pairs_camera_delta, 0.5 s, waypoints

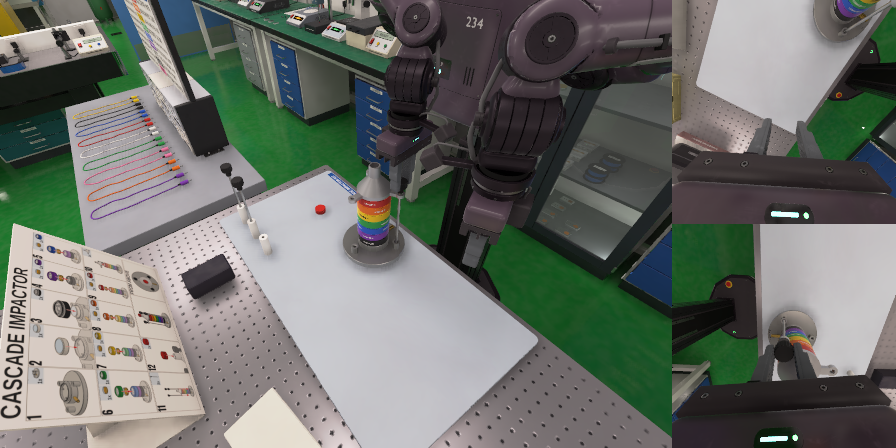R 136 -89 674, 7 71 70, -74 51 -44, 26. L 214 38 496, 7 71 70, 52 -62 58, 35. Base. Camera 652, -7 -71 -70

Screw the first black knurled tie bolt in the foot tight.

R: position x=+0 y=-1 z=+0 rotation rx=+4.3 ry=+45.3 rz=+44.0 grip=-26 | L: position x=+0 y=+0 z=+0 | base forward=+0 left=+0 turn_left=+0.0
